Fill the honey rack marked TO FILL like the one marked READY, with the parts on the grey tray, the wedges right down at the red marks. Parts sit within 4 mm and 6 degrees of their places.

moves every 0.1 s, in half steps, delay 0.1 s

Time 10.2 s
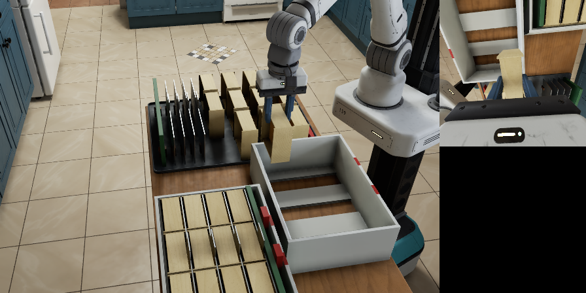C538 R533660484500600501402500482039e595576549

hold
hold
hold
R502516501
R503534499
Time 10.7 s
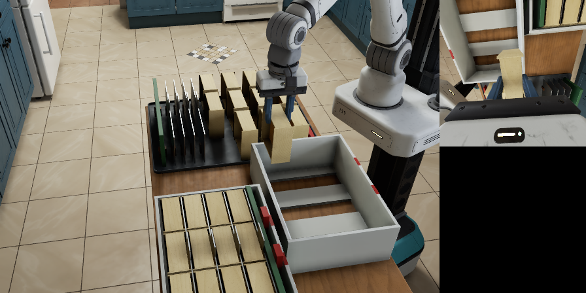C538 R533660484500600500402500482039e595576549

R503554499
R501572498
R500586500
R499592502
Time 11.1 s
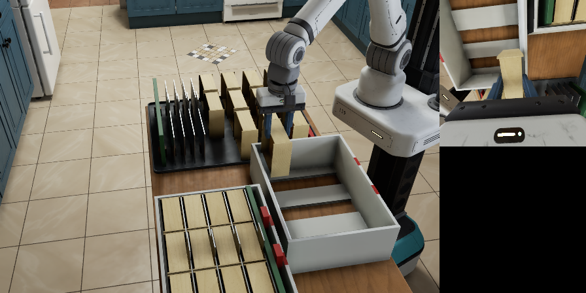C538 R533674483500600501402500482039e593578547

R500582504
R501566503
R501542503
R500522500500500500510
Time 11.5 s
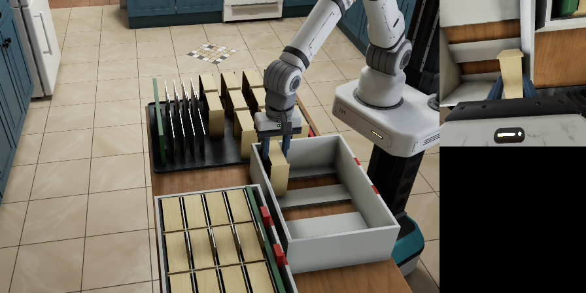C538 R533690484500600501402500482039e589582542

R500508500500500500506
hold
hold
hold
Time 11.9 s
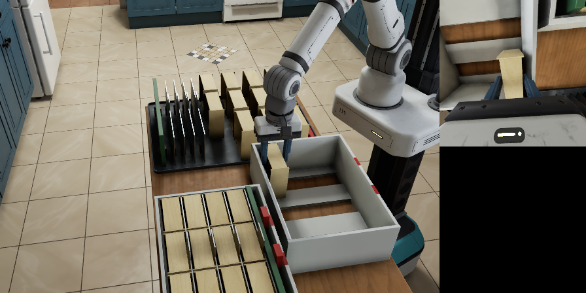C538 R533692484500600501402500482045e588583541

hold
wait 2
R500482500
R498466503500500500511
R492458518
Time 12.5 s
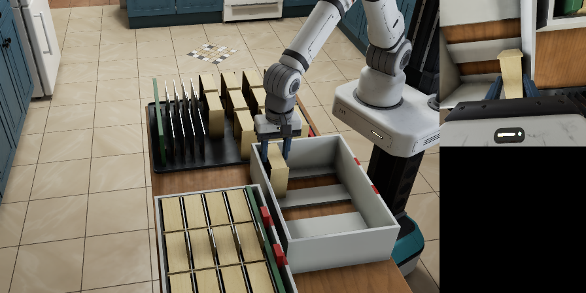C538 R533690484500600501402500482045e588583542

R482462536
R466476559
R454490579
R448496590
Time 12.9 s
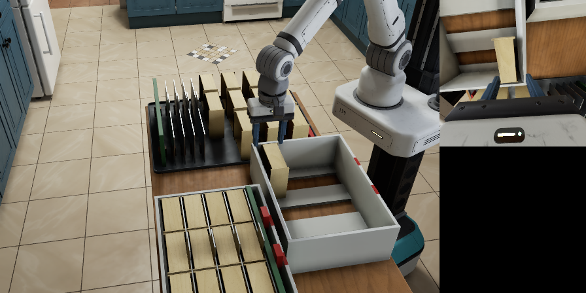C538 R528683493500600500402500482056e589580547

R447498592
R449500591
R449500591
R448500590
